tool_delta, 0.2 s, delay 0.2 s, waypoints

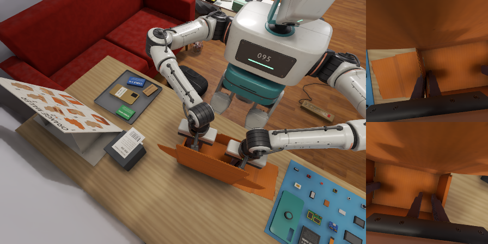R 44 697 260, -3 100 0, -94 -3 35, 30. L 213 720 187, 0 100 0, -91 0 40, 12. Base. Camera 735, 0 88 48, 100 0 0

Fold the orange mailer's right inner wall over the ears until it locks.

R500499536503498507500 L500500490500499500516 B500500500
